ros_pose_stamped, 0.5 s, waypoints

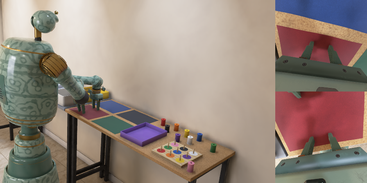R 414 119 5, 21 3 -98, 10 -100 -1, 45. L 541 133 4, 0 -1 -100, 10 -100 1, 46. Base. Camera -526 -1636 754, 61 74 -28, 78 -62 8
right_pose: {position: {x: 0.4143, y: 0.1194, z: 0.0048}, orientation: {x: -0.993, y: -0.048, z: -0.104, w: 0.008}}
right_gripper: {position: 0.0450}
left_pose: {position: {x: 0.5409, y: 0.1334, z: 0.0036}, orientation: {x: 0.999, y: 0.049, z: 0.000, w: 0.003}}
left_gripper: {position: 0.0459}
base: {forward: 0.0000, left: 0.0000, turn_left: 0.000}

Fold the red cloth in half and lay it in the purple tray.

right_pose: {position: {x: 0.4140, y: 0.1194, z: 0.0000}, orientation: {x: -0.993, y: -0.048, z: -0.104, w: 0.008}}
left_pose: {position: {x: 0.5407, y: 0.1339, z: -0.0019}, orientation: {x: 0.999, y: 0.049, z: 0.000, w: 0.003}}
base: {forward: -0.0002, left: -0.0002, turn_left: 0.000}
